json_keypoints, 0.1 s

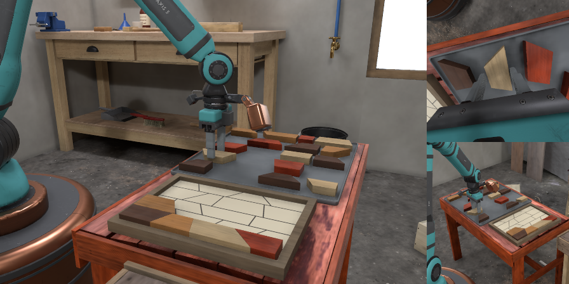R 579 293 594, 0 0 -100, 6 100 0, 52. Camera 939 -603 926, -36 88 -30, 93 38 -1
{"arm": {"points": [578.9, 293.5, 713.7, 576.8, 257.1, 593.9, 581.3, 329.0, 593.6]}}

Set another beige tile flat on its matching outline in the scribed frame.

{"arm": {"points": [578.9, 293.6, 713.6, 577.3, 265.1, 593.7, 580.8, 321.0, 593.5]}}
